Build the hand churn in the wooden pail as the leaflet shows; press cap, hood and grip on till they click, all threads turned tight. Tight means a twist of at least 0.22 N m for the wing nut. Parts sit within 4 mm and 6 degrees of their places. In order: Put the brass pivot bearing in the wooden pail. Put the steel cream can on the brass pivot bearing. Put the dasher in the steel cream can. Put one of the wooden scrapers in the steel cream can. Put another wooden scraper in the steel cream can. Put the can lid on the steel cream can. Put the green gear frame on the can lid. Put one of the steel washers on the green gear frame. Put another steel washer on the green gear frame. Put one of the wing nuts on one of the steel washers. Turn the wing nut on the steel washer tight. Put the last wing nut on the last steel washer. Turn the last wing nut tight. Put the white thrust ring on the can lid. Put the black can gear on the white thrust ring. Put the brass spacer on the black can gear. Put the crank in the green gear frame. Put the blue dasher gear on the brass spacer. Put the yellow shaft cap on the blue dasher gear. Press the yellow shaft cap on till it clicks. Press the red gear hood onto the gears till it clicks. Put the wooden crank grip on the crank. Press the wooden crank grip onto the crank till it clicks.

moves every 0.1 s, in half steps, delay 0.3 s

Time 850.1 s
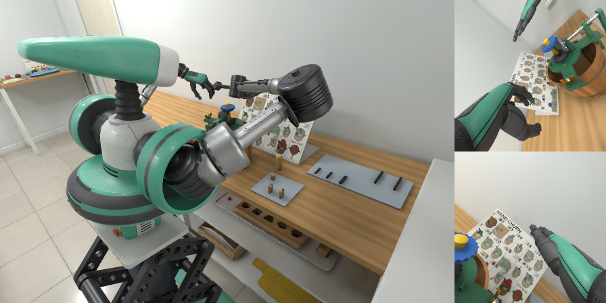C531 R525594491524589539545454577030t556604574i527644597m505653602r482645597l460623585e538547376 L462601549523595520404518523042t515482624i524426625m506424625r490460566l479461560e379604500

R597498441500492500500e503522422 L475506502494438502500
R574498456 L475504502496438500500t500502500
R549496469500498500500 L477506501496440500500
R524498485 L478508502494440502500
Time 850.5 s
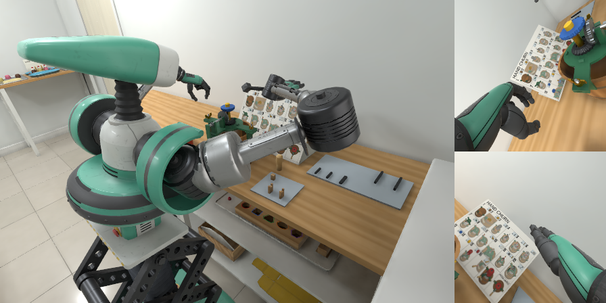C531 R548593477520590540539455581030t556604574i527644597m505653602r482645597l460623585e543552354 L457602549510597524403515481039t515479625i523426625m506426625r490460566l478461559e369604497

L479508504493438500500
L479506504493438500500
R500500500 L478508502494438499500
L478506502494440499500
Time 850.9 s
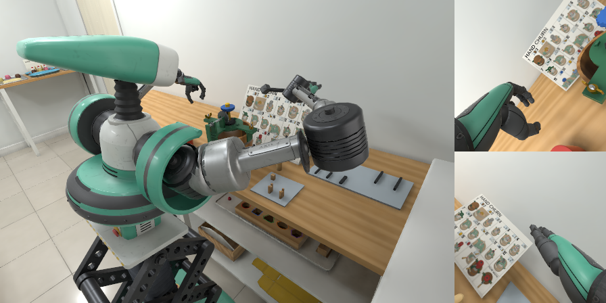C531 R559593470519589541537455581030t556604574i527644597m505653602r482645597l460623585e542555345 L451604549500597523420514442041t515481625i523425625m506425625r490460566l478461560e365603496

L477508501494440499500
L478508502496440498500
L478510502496438498500
L479510504495438496500
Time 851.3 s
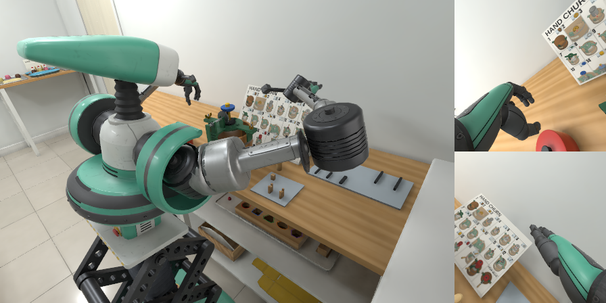C531 R560593471519589541537455581030t556604574i527644597m505653602r482645597l460623585e542555345 L447605550492598517452511413041t515481625i523425625m506425625r490460566l478461560e369604497

L479510504495440496500e526490512
L482508502496444498500e494442520
L479508501498446497500e473400524
L476508503498446497500e472386520
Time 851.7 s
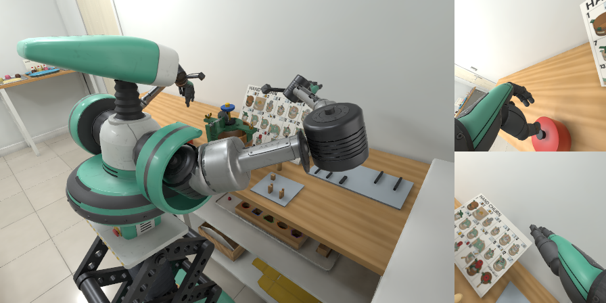C531 R560593471519589540537455581030t556604574i527644597m505653602r482645597l460623585e542555345 L442607550489599510494509401041t515481625i523425625m506425625r490460566l478461560e376605499

L475514502497444495500e484396512
L476514503498442494500e497408507
R500500500 L474514504498442494500e504418502
L473514503498440494500e513430501
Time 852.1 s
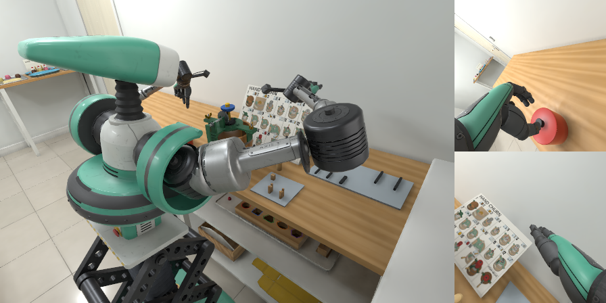C531 R560593471519589540537455581030t556604574i527644597m505653602r482645597l460623585e542555345 L438609550489599504532507406041t515481625i523425625m506425625r490460566l478461560e373589503

L471518502501438494500e517444501
L473518503502438496500e519456500
L473520503502440496500e519462500
L473524503501440494500e520470502
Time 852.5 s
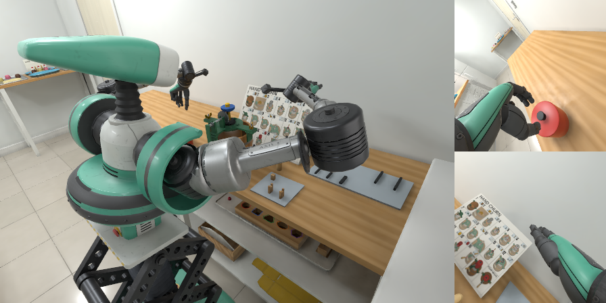C531 R559593471519589540537455581030t556604574i527644597m505653602r482645597l460623585e542555345 L433612551492600499568504426041t515481625i523425625m506425625r490460566l478461560e373572503

L471530502501440494500e515484502
L475532502502444496500e517500504
L479538501503450498500e512510504
L488542500503464498500
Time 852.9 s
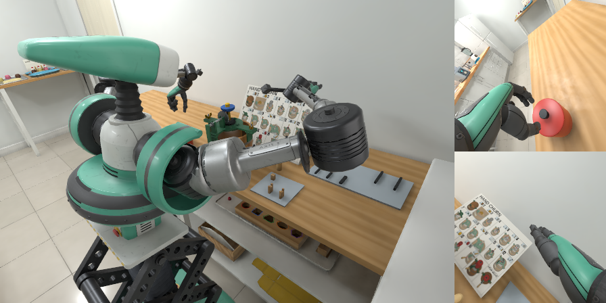C531 R559593471519589540537455581030t556604574i527644597m505653602r482645597l460623585e542555345 L427616551497600498592503462041t515481625i523425625m506425625r490460566l478461560e377564503

L494546499
L499534498500496500500
hold
L500504500
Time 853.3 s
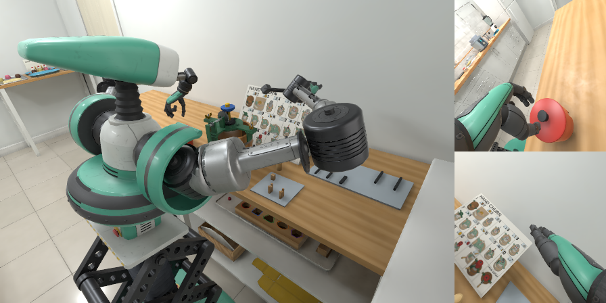C531 R559593471519590540537455581030t556604574i527644597m505653602r482645597l460623585e542555346 L423624552499600500600501496041t515481625i523425625m506425625r490460566l478461560e380565504

hold
hold
L500498500
L500500500
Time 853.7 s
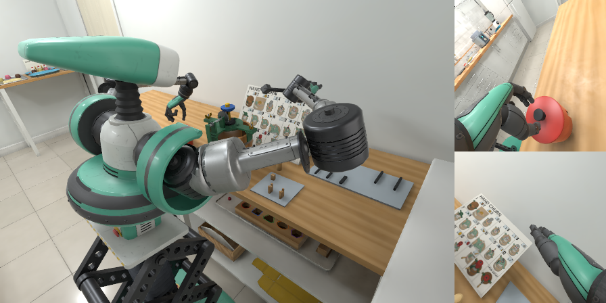C531 R559593471519589540537455581030t556604574i527644597m505653602r482645597l460623585e542555345 L423628552499600500600501498041t515481625i523425625m506425625r490460566l478461560e380567504

L500512500
L499528498
L499538498
L499540498t500498500i500502500m500502500
L500532500t501495499r500500499
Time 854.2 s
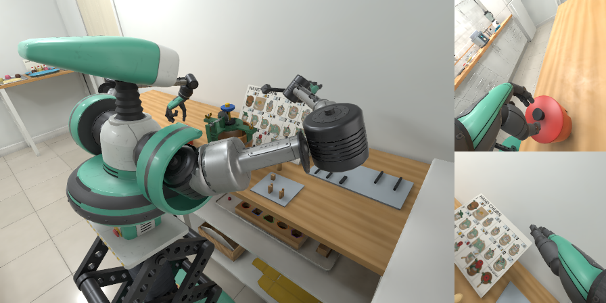C531 R559593471519589541537455581030t556604574i527644597m505653602r482645597l460623585e542555345 L423630552499600500600501497041t515481625i523425625m506425625r490460566l478461560e380568504

L500522500t500498500m500502500
L500510500
hold
hold
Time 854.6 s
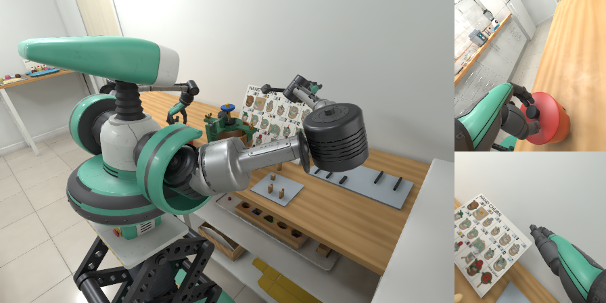C531 R559593471519590540537455581030t556604574i527644597m505653602r482645597l460623585e542555345 L423638551499600500600501497037t515479624i523427625m506426625r490460566l478461560e381570505

Lt500495500i501504500m500505500
hold
Lt500495500i500504500m500505500
Lt500495500i500504500m500505500
Lt500495500i500504500m500505500
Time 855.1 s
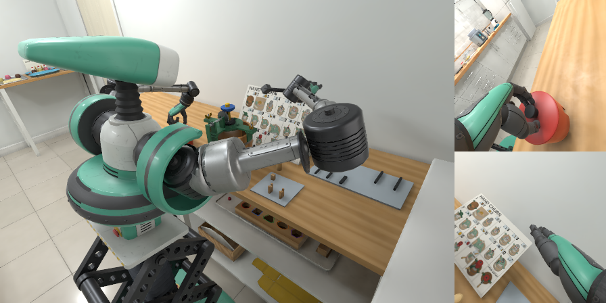C531 R559593471519589540537455581030t556604574i527644597m505653602r482645597l460623585e542555345 L423638551499600500600501497035t515478625i523428625m506428625r490460566l478461560e381571505

Lt500495500i500504500m500505500
Lt500495500i500504500m500500499
Lt500500499i500504500m500499499
Lt500501499i500505500
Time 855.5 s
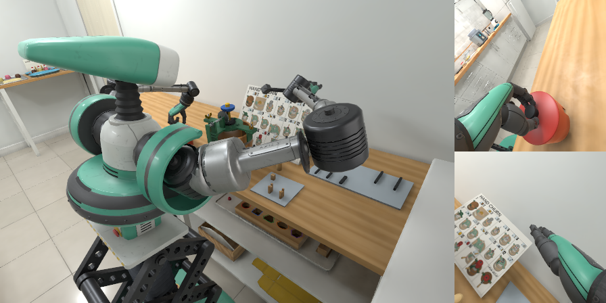C531 R559593471519590540537455581030t556604574i527644597m505653602r482645597l460623585e542555345 L423638551499600500600501497022t515472625i524434625m506435626r490460566l478461560e381571505

Lt500494498i499502499m500504499
Lt501486497i499503499m500506499r500499498l501499498
Li499502499r500500497
Li499504498m500505498r500500497l501500497
Lt501488497i499506498m500507498r500500497l501500497
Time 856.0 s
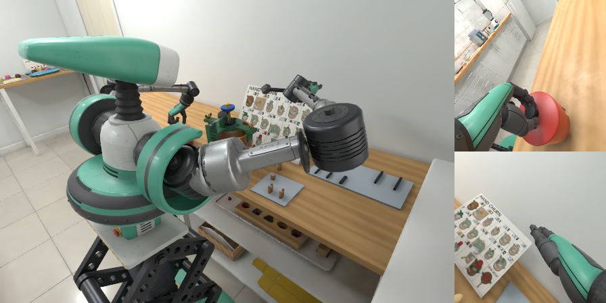C531 R559593471519590540537455581030t556604574i527644597m505653602r482645597l460623585e542555345 L423638551499600500600501497020t515472624i524438626m506435625r490460566l478461560e381571505

Lr500500497
Lr500500497l500500498
Li499505499r500500497l500500498
L500488500
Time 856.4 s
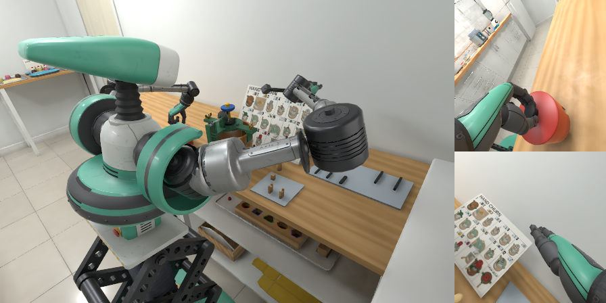C531 R559593471519589540537455581030t556604574i527644597m505653602r482645597l460623585e542555345 L423638551499600500600501497017t515468624i524437625m506435625r490460563l479461557e381571505

L499466498r500499497l500499498
L503436498499512498500e487472494
L509410499499532498500
L517400497500550500500t501487496i499507498m499508496r499499499l500499499
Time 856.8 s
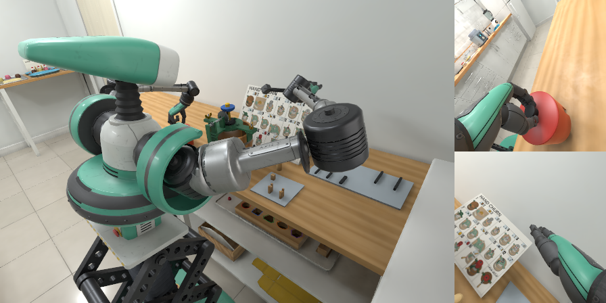C531 R559593471519590540537455581030t556604574i527644597m505653602r482645597l460623585e542555345 L423637551499600500600501497017t515468624i524437625m506436626r490460559l479460554e381571505

L526404493500558500500t501486496i499508498m499509496
L532412491500560500500t501484495i499508497m500510496r500499499l500499499
L537420491500560500500m500509496r500498499
L536428489500560500500e484474489
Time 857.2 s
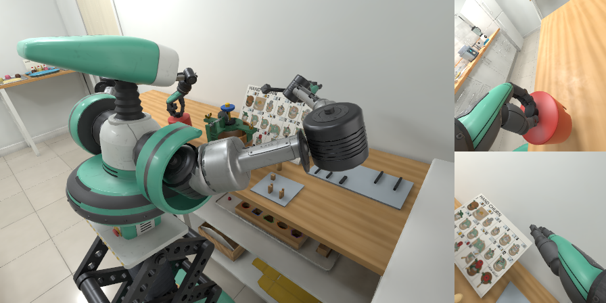C531 R559593471519589540537455581030t556604574i527644597m505653602r482645597l460623585e542555345 L425620551500600499596500473017t515468624i524437625m506436625r490459557l478459552e377565503

L536434486500560500500e484476489
L535438485500562500500e479484489
L535442485500562500500e482484490
L534444483500560500500
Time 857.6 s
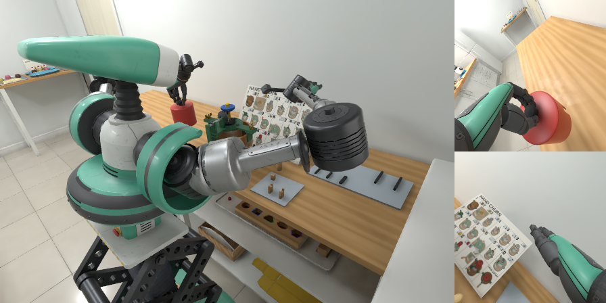C531 R559593471519590540537455581030t556604574i527644597m505653602r482645597l460623585e542555346 L433604549499600499577500436016t515468624i524437625m506436625r490457556l478458551e374560501

L535446480502560499500
L535448480502562499500
L535450480500562500500
L537452479500560500500
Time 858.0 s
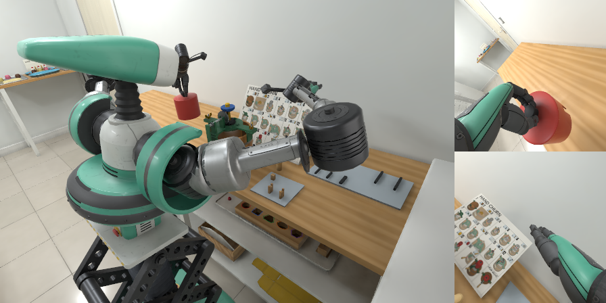C531 R559593471519589540537455581030t556604574i527644597m505653602r482645597l460623585e542555345 L440592546499600500543500410016t515468624i524437625m506436625r490457556l478458551e370556499

L536454478499560498500
L534454476499562498500
L534454476500562500500e491492494
L536456475500560500500e497488495
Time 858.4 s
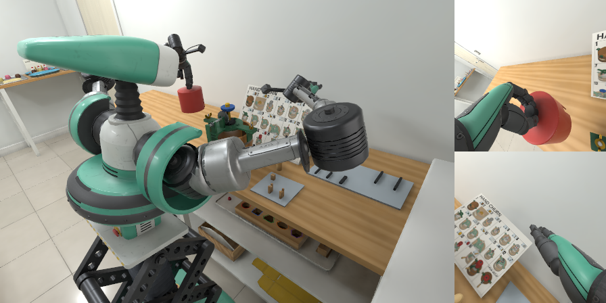C531 R559593471519590540537455581030t556604574i527644597m505653602r482645597l460623585e542555345 L447583542499600500501500400016t515468624i524437625m506436625r490457556l478458551e367556498

L538458474500560500500
L537458472500562500500
L537460472500562500500
L537460469499560498500
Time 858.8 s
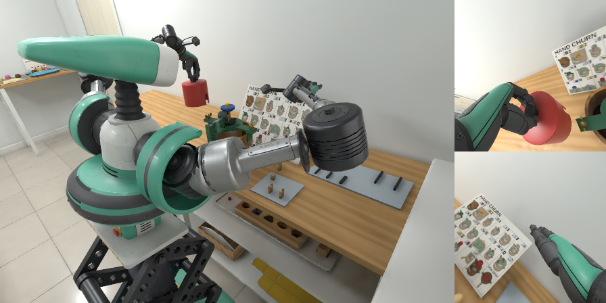C531 R559593471519590540537455581030t556604574i527644597m505653602r482645597l460623585e542555345 L454575538499600500464500407016t515468624i524437625m506436625r490457556l478458551e366554497

L539460468499560498500
L540460465499562498500e527482502
L541462464500562500500
L544464461502560499500
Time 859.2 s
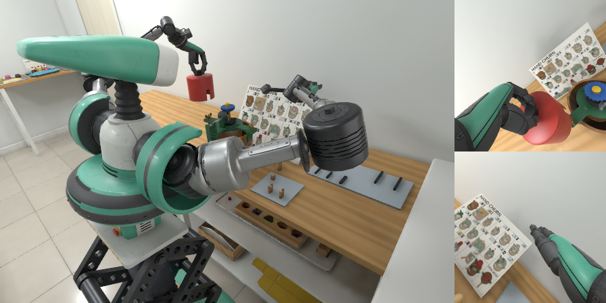C531 R559593471519590540537455581030t556604574i527644597m505653602r482645597l460623585e542555345 L463566531499600500425499434016t515468624i524437625m506436625r490457556l478458551e369553498

L544464458502560499500
L547466454500562500500t500484495i499507498m500510495
L549468450500562500500
L554476443500560500500
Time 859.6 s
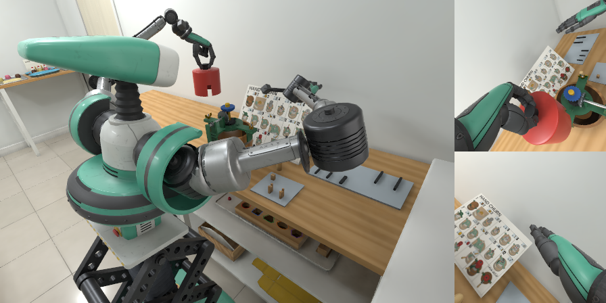C531 R559593471519590540537455581030t556604574i527644597m505653602r482645597l460623585e542555345 L471559524499600501404499472016t515468624i524437625m506436625r490457556l478458551e375550499

L558484438499560498500e567486498
L555502437499558498500
L544530446500552500500
L529550463500538500500
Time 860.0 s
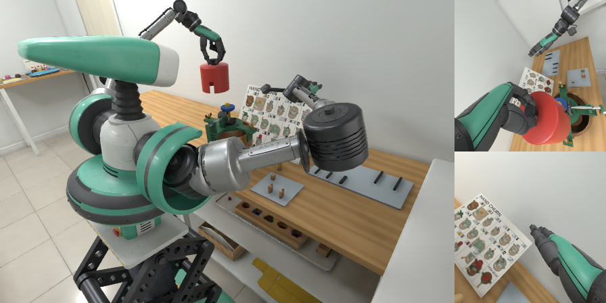C531 R559593471519590540537455581030t556604574i527644597m505653602r482645597l460623585e542555345 L480553515499600501400499509016t515468624i524437625m506436625r490457556l478458551e388547500

L514552484500522500500
L502538496
L497518499500502500500
hold
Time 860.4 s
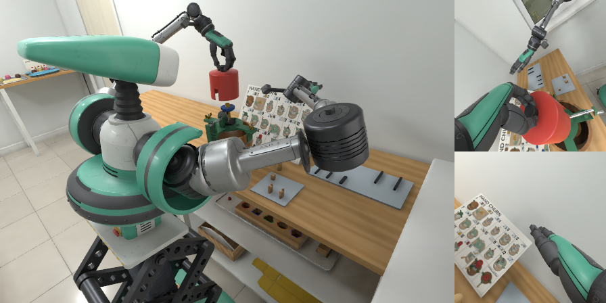C531 R560593471519590540537455581030t556604574i527644597m505653602r482645597l460623585e542555345 L490560503500600501411499545016t515468624i524437625m507436625r490457556l478458551e398549500

hold
hold
L499504498500502496500
L499508498500504493500
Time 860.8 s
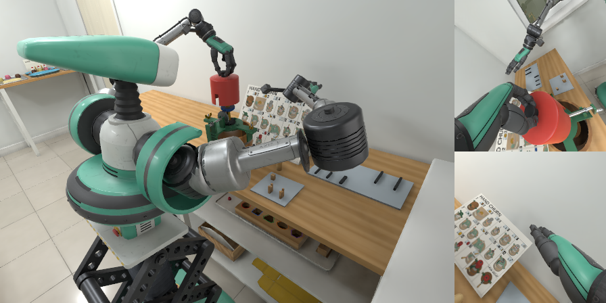C531 R559593471519589540537455581030t556604574i527644597m505653602r482645597l460623585e542555346 L490563503500600501412499547016t515468624i524437625m507436625r490457556l478458551e397551501

L499518498498504494500
L499530498e486510504
L500546500
L500554500
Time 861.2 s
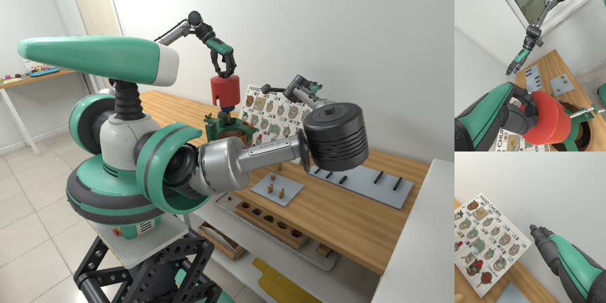C531 R559593471519590540537455581030t556604574i527644597m505653602r482645597l460623585e542555345 L490565503503600501413502549016t515468624i524437625m506436625r490457556l478458551e396552502

L498550501
L499542498
L499544498
L499548498
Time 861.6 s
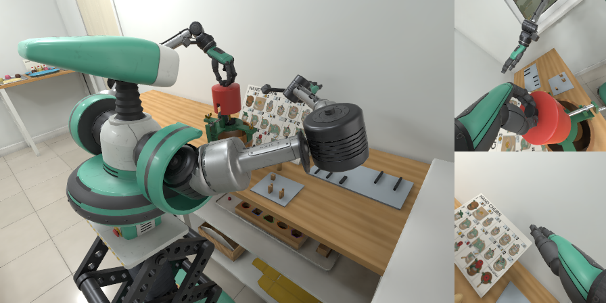C531 R560593471519590540537455581030t556604574i527644597m505653602r482645597l460623585e542555345 L490573503503600500413503549016t515468624i524437625m507436625r490457556l478458551e393556503

L500544500
L500534500e489508502
L500524500
L499516498
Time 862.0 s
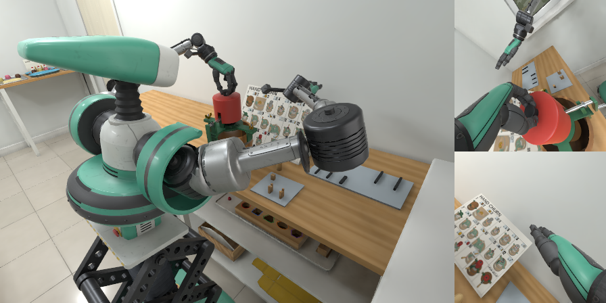C531 R559593471519589541537455581030t556604574i527644597m505653602r482645597l460623585e542555345 L490584503503600500413503549016t515468624i524437625m506436625r490457556l478458551e391560504

L499508498
hold
hold
L500508500
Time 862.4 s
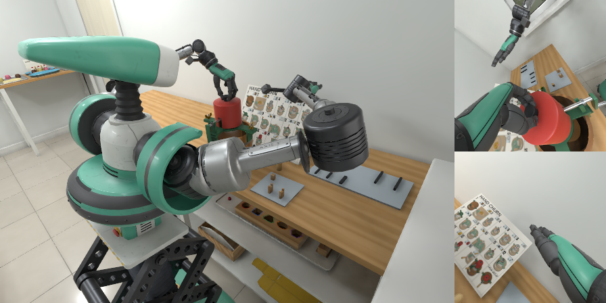C531 R559593471519590540537455581030t556604574i527644597m505653602r482645597l460623585e542555345 L490589503503600500413503549016t515468624i524437625m506436625r490457556l478458551e389562504

L500516500
L499524498
L500532500
L500540500t502483495m499508498
L503546501
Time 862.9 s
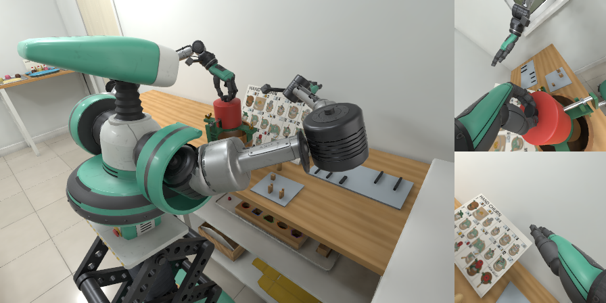C531 R559593471519589541537455581030t556604574i527644597m505653602r482645597l460623585e542555345 L490589503504600500413503549016t515468624i524438625m506436624r490457556l478458551e389562505

L502546499499502503500
L503544501
L503532501
L506520501
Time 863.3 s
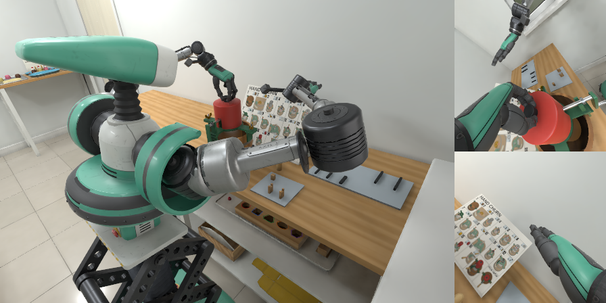C531 R559593470519589541537455581030t556604574i527644597m505653602r482645597l460623585e542555346 L490590503504600501413503549016t514467624i524438625m506435625r490457556l478458551e389563505

L503510501
L503502501
L502500499
hold
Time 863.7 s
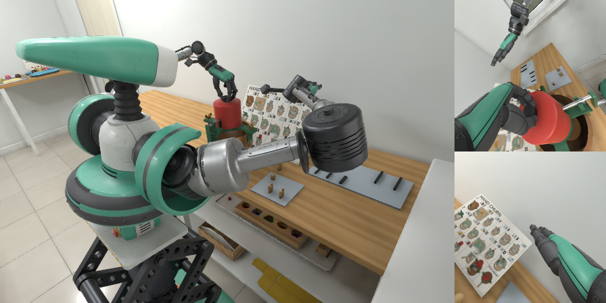C531 R559593470519589541537455581030t556604574i527644597m505653602r482645597l460623585e542555346 L490590503503600502413502549016t514467624i524438625m505435625r490457556l478458551e389563505

hold
hold
hold
Rt510493505i500495506m500498503r500498502
Rt523468521i499484516m501487512r501479516l500492507
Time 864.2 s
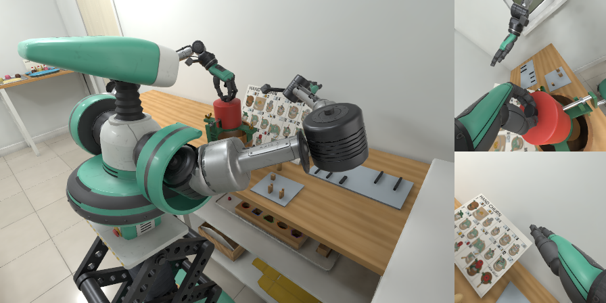C531 R559593471519589541537455581030t556604574i527644597m505653602r482645597l460623585e542555345 L490589503503600501413502550016t514468624i524438625m505436625r490457556l478458551e389563505

Rt513438539i498471523m501474519r504427519l506457519
Rt479415545i498471520m502461519r507402484l515424500
Rt441414529i498478512m501467511r506425454l516430469
Rt445443511r504469455l505462458
Rt467471499r501495479l506491472
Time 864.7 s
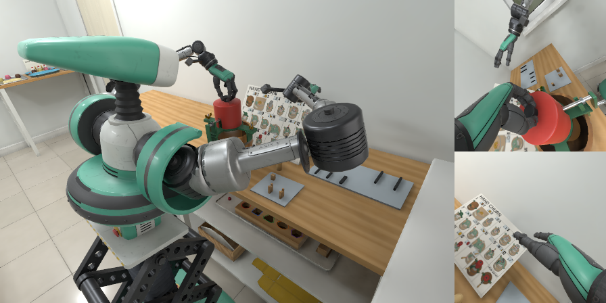C531 R559593471519589540537455581053t576561603i525622616m505634618r485594620l466595604e542555345 L490589503503600501413502550016t514468624i524438625m505436625r490457556l478458551e389563505

Rt488490497m500498500r500499493
Rr500500495l502500496 L502502499t501487496i499505499m500506498
Lt500496499i500502500m500502500
Lt500501500i500499500m500499500
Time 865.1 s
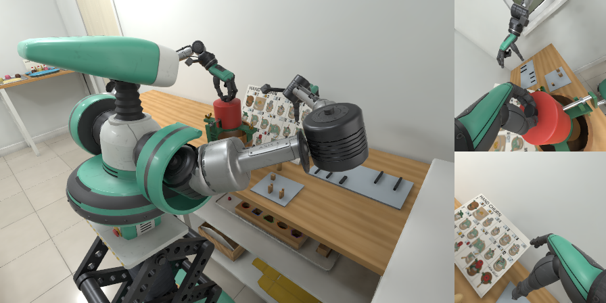C531 R559593471519589540537455581096t517489624i524606624m506607625r490540570l477539562e542555345 L490589503503600501413502550016t514468624i524438625m505436625r490457556l478458551e389563505

Lt500501500m500499500
Lt500501500i500498500m500498500
Lt500502500i500497500m500497500
Lt500507500i500494500m500494500r500501501l500501501
Lt501513500i500489500m500490500r500501502l500500503
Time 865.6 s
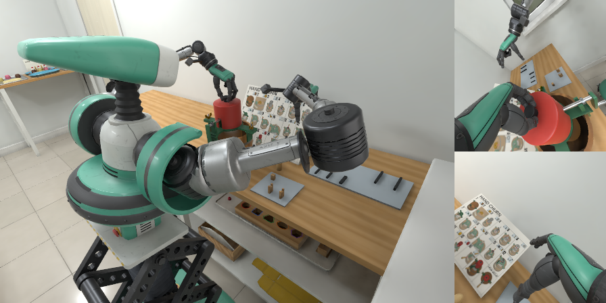C531 R559593471519589541537455581096t515487623i524606624m506607625r490540566l479539560e542555345 L490589503503600501413502550018t514470624i524437625m505435626r490457556l478458551e389563505

Lt501515500m501493500r500502506l500501504
Lt501514500r500501504
Lt501510500i499498500r500501507l501502505
Lr500501505l501502503
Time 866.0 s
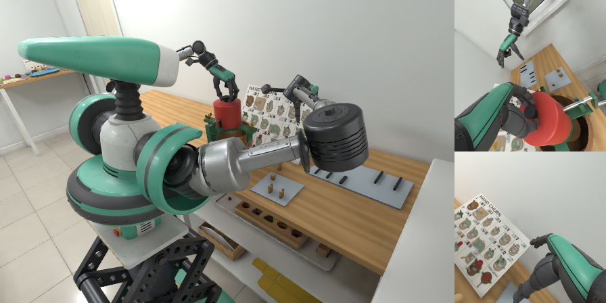C531 R560593470519589541537455581096t515487623i524606624m506607625r490540566l479539560e542555345 L490589503503600501413502550034t514477624i524428625m505426626r490458557l478459553e389563505

R498502501t500505502i500497501m500497500 L498498501r500501503l501501503
R495514503496500500500t500510502i500492501m500491500 L498482501t501502500r500500502
R487530506494500502500t500513501i500488501m500488500 L497462502502500499500t500499500r500500501l500500501e502480496
R480550510489500505500t500512500i500488500m500488500 L492446505t500495500e503472493
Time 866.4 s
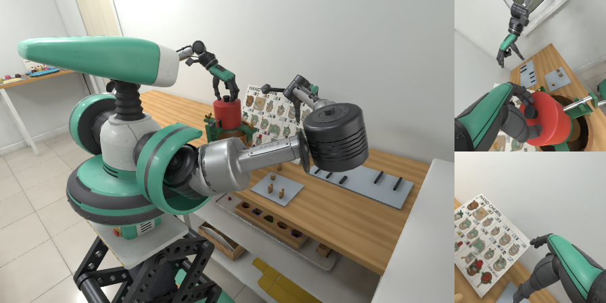C531 R559593471519589541537455581096t515487623i524606624m506607625r490540566l479539560e542555345 L490589503503600501413502550047t515486624i524425625m506425626r490460565l479461558e390563505

R472564513484502508500t500510500i500489500m500488500 L485442510t499494500
R467580516476502510500t500511500i500488500m500488500 L472446523
R463586521472502513500t500512500i500488500m500488500e500490564 L459452536
R463592523469504515500t500506500i500498500m500498500e498492572 L459464536
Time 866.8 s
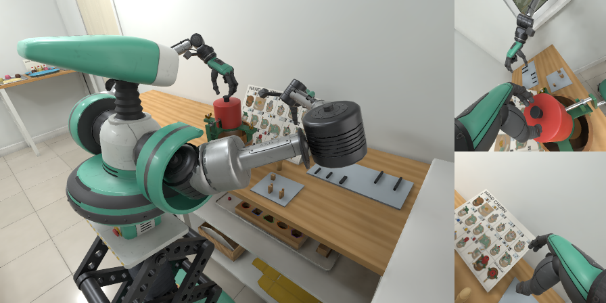C531 R556600472517592535538461584075t515503625i523592625m506593625r490540566l479539560e543555348 L489582504503600502413502550046t516485624i523425625m506424626r490460566l478461559e390560504

R464590522469504515500t502526496i499489499m500489498r500500498l500500498e495498579 L468474525
R465594520471504514500t500501500i500497500m500496500r500501500l500500499e496512576 L484488512
R470592519475502513500t500508498i500493499m500493499r500501500e494516570
R475582516483502511500t499490501i501502500m500501501r500500501l500500501e496520557
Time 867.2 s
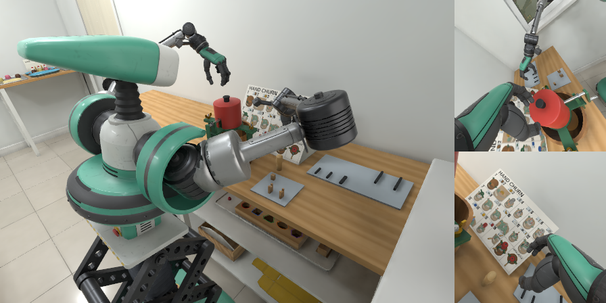C531 R549618475508598516543482588053t515514625i523581626m506582625r490540566l479539560e543554360 L482573510504600502413502550043t515482624i523425625m506424626r490460566l478461559e387558503

R482570509490502506500e496524543
R490554504t500494501e499520524
R497534502e500514512
R499518498
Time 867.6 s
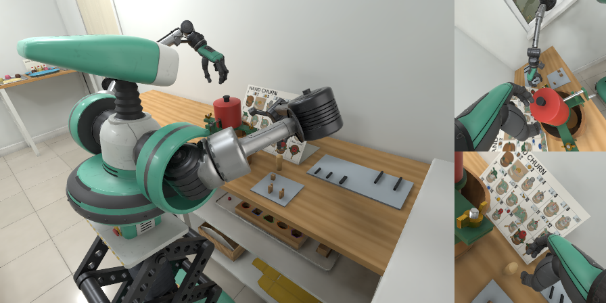C531 R543636478500600500545500589041t515520624i524576625m506576625r490541566l478539559e542557375 L481572511503600502413502550042t515482624i523425625m506424626r490460566l478461559e386557503

hold
hold
R500498500
hold
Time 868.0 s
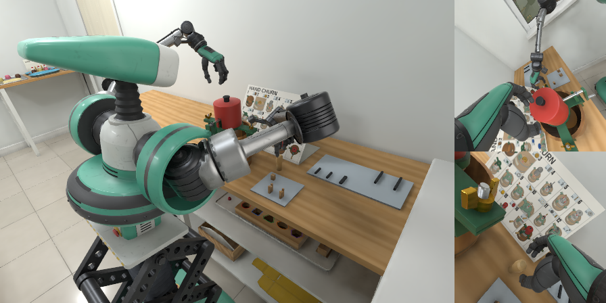C531 R542643478500600499545501589046t515516624i524577625m506577625r490540566l478539560e542561378 L481572511503600502413502550042t515482624i523425625m506424626r490460566l478461559e386558503

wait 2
L500500500
L500500500
hold
L500500500
hold
R500508500
R500520500
R500534500
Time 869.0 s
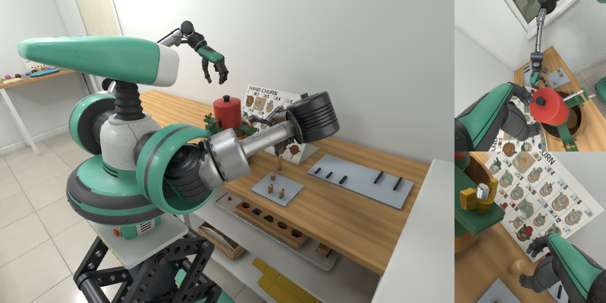C531 R542643478500600499545501589046t515516624i524577625m506577625r490540566l478539560e542560378 L481572511503600502413502550042t515482624i523425625m506424626r490460566l478461559e386557503

R498540501499500498500
R498538501t500503500m500499500
R498526501t500509499i500497500m500497499r500500499l501500499
R500514500t500503500i500499500m500499500r499500500l501500500
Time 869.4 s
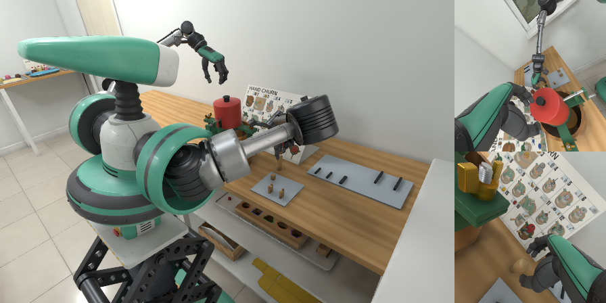C531 R542647478500600499545501589046t515516624i524577625m506577625r490540566l478539560e542562379 L481572511503600502413502550042t515482624i523425625m506424626r490460566l478461559e386557503

Rt500499500i500499500r500500501
Rr500500501
Rt500502500i500498500m500498500
Rt500504500i500496500m500495500
